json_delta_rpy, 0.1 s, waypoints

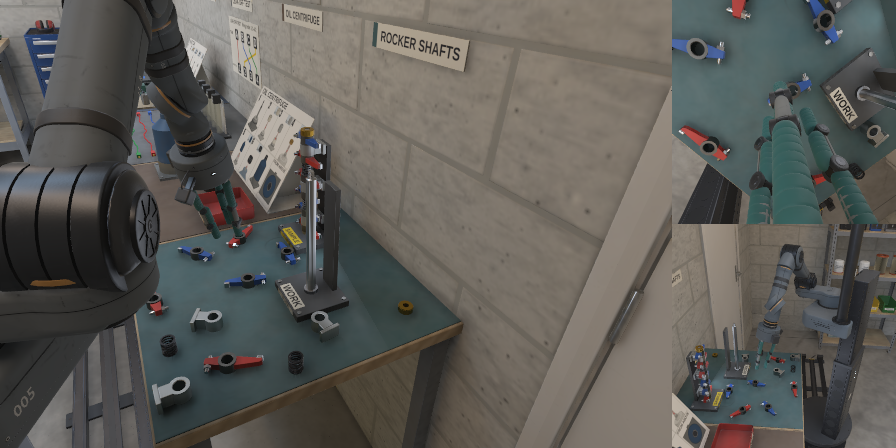R 192 489 148, 11 24 -97, 80 56 22, 36. Base. Camera 428 -250 608, -1 86 -51, 100 3 3

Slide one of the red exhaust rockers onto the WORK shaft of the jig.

{"arm": {"position": {"x": -15.6, "y": 52.8, "z": -23.0}, "rotation": {"roll": -1.5, "pitch": -3.0, "yaw": 13.5}}, "base": {"forward": 0.3, "left": -0.3, "turn_left": -0.1}}
